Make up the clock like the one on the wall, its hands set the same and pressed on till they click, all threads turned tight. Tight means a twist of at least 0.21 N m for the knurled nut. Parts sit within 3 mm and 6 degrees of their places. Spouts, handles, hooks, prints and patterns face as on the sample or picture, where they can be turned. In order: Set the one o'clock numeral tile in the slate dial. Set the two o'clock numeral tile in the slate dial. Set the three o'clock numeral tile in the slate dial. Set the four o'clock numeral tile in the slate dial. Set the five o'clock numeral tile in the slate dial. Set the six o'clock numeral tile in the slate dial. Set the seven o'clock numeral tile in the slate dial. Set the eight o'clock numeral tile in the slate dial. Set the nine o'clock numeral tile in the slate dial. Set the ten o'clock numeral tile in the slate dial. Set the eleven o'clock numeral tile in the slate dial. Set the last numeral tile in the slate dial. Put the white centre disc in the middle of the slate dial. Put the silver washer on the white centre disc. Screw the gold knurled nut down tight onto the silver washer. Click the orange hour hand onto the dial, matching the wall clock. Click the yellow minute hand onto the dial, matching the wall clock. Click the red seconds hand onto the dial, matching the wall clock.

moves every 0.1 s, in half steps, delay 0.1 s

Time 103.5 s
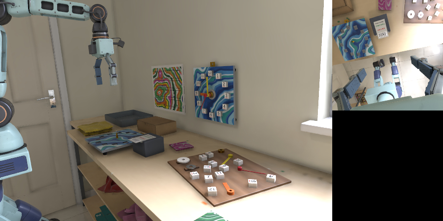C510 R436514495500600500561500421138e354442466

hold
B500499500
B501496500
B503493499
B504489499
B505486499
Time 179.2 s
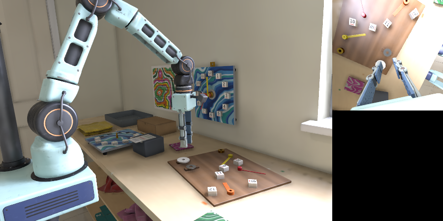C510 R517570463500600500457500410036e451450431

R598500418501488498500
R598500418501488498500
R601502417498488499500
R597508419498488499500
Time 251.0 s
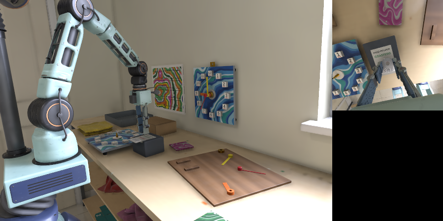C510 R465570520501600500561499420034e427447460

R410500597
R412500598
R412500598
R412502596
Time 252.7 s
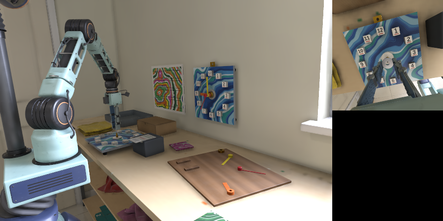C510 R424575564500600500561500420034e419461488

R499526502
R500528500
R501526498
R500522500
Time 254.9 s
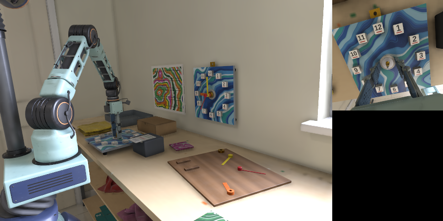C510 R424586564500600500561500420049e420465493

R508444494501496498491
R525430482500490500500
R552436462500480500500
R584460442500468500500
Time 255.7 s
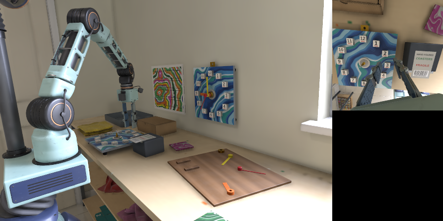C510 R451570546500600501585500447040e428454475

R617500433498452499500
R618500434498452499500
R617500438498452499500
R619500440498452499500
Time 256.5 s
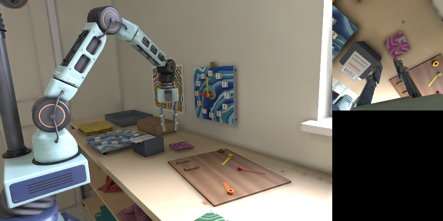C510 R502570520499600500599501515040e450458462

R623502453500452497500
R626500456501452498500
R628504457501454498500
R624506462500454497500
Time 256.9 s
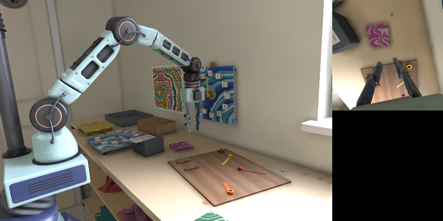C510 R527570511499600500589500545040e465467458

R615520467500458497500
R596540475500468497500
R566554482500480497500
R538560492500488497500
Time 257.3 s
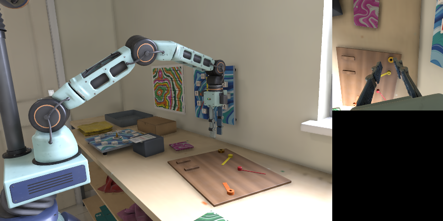C510 R553576503499600500571500571040e480485457

R516550500501494498500
R503534503
R502518501
hold
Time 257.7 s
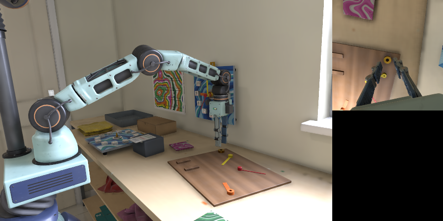C510 R556585503500600500568500574040e484493458

hold
hold
R499510502
R499522502
R499528502
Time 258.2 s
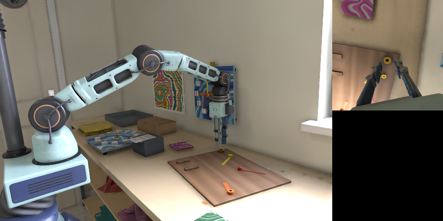C510 R556586503500600500568500573040e484494458

R499526502
R499520502
R500514500
R500508500
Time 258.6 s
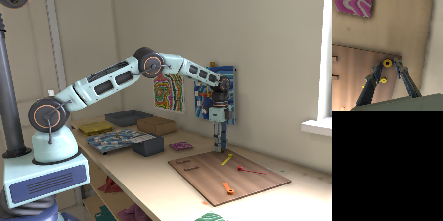C510 R556592503500600500568500573040e485496458

R498504499498500499460
hold
R500500500500500500500
hold
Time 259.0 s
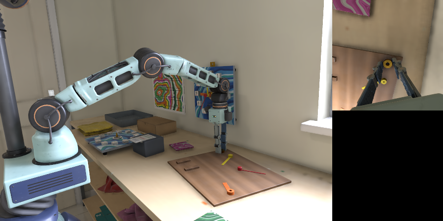C510 R556593503500600500568500573033e485496458

hold
hold
R500496500
R500478500
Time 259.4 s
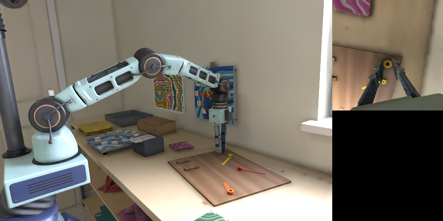C510 R556593503500600500568500573027e485496458

R500452500500498500500
R497424500500492500500
R487408503500484500500
R456414513500468500500
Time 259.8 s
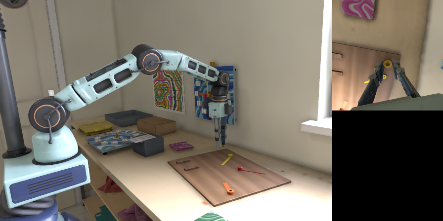C510 R556583503500600500566500575026e483492458

R420432522499454502500
R391464530499446502500
R377488537499442502500
R371498542500440503500
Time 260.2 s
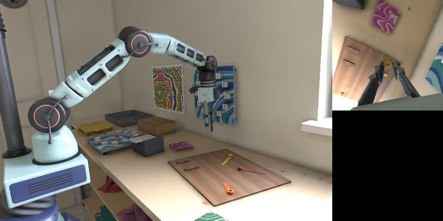C510 R540569507501600500540500592026e474475454

R371498544500440503500
R374500547500440503500
R376500551500440503500
R375500553499440502500
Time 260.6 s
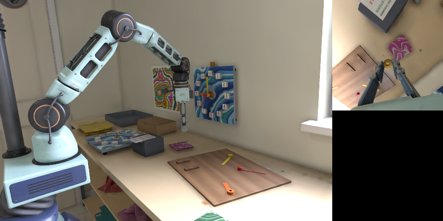C510 R512569516501600500495500600026e462463453

R377500552500440500500
R379500556502440501500
R379498559500440503500
R381498560499442502500
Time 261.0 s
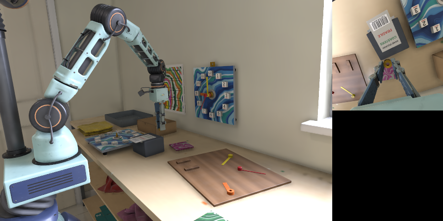C510 R485569527501600500451501587026e455458456

R384500563500442500500
R383500567502440501500
R385500569502440501500
R388500571502442501500
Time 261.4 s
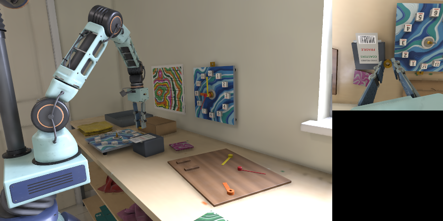C510 R459569541501600500418501557026e451459463

R391502571502444501500
R400504566499454502500
R415506560500466500500
R432510548502480501500
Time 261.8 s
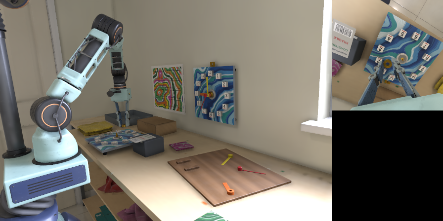C510 R435569556501600499402501519026e448464477

R450514536502490501500
R472518521
R491518508
R499510502
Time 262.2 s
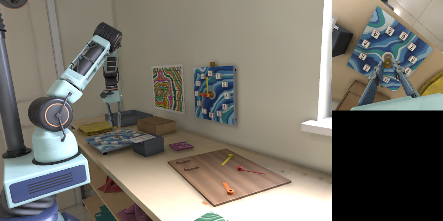C510 R424572564501600500400501509026e446469486

hold
hold
R501514498
R501526498
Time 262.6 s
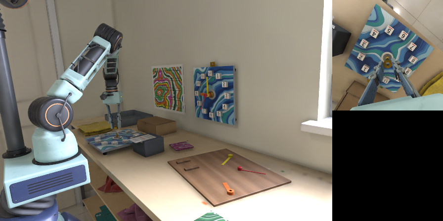C510 R424574564501600500400501509026e446470486

R501530498
R500526500
R500522500
R500518500
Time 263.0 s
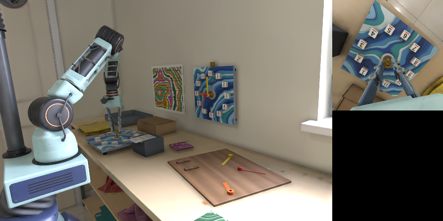C510 R424579564500600500400500510026e447472488

R500516500
R500512500500496500500
R500508500500474500500
R500506500500456500500
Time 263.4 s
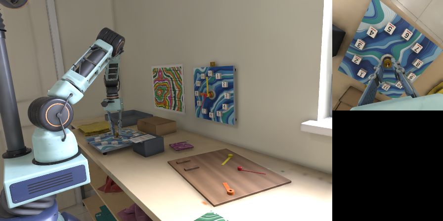C510 R424583564501600500400501508025e447473489

R501506498500468500500
R501506498
R500502500500498500500
hold
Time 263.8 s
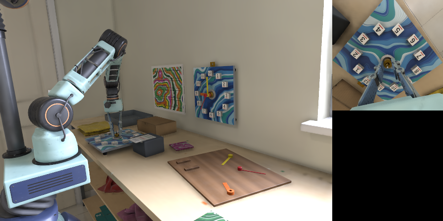C510 R424584564501600500401501487025e449475489

hold
R500502500500550500500
R500502500500598500500
R500500500500616500500
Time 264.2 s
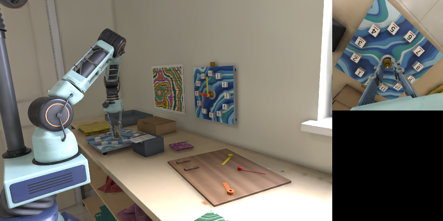C510 R424584564500600500400500501025e448474489

R500500500500616500500
R500500500500618500500
R500500500500618500500
R500500500500616500500
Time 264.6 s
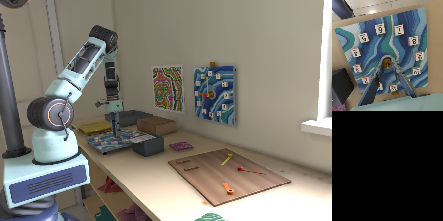C510 R424584564500600500446500584025e440470490

R500500500500616500500
R500500500500616500500
R500502500500618500500
R500502500500618500500
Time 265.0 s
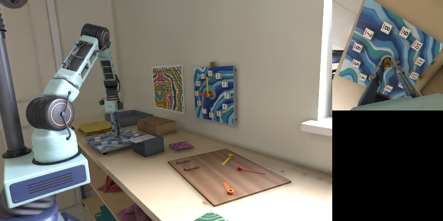C510 R424584564500600500530500595025e432467491

R500502500500618500500
R500502500500618500500
R500502500500616500500
R500502500500616500500
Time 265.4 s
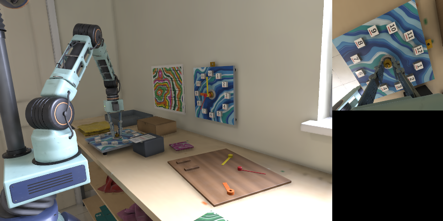C510 R424584564500600500593500537025e425465492

R500502500500616500500
R500502500500616500500
R500502500500616500500
R502502501500616500500
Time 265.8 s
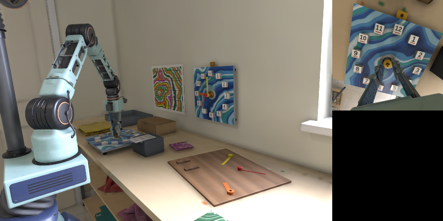C510 R424584564500600500588500452025e418464493

R502502501500616500500
R502502501500616500500
R502500501501618498500
R502500501501618498500
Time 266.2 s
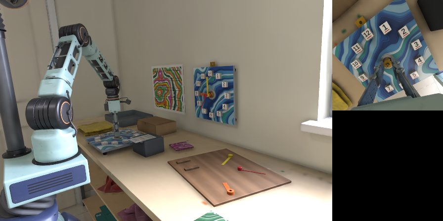C510 R424585564500600500519500402025e410464494

R502500501501616498500
R502500501501618498500
R502500501501618498500
R502500501501618498500
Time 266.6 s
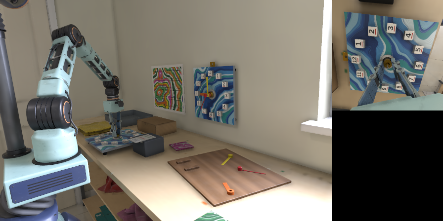C510 R424585564500600500436500423025e403465495

R502500501501616498500
R503500500501616498500
R503500500501608498500
R503500500501566498500
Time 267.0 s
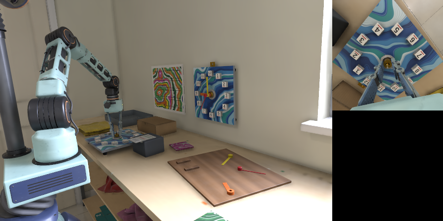C510 R424585564500600500400500500025e395467496

R503500500501524498500
hold
hold
R503500500500500497513
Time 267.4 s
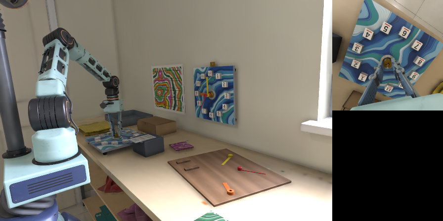C510 R424585564500600500402500520025e393468497

hold
R500500500500498500500
hold
R500500500500472500500
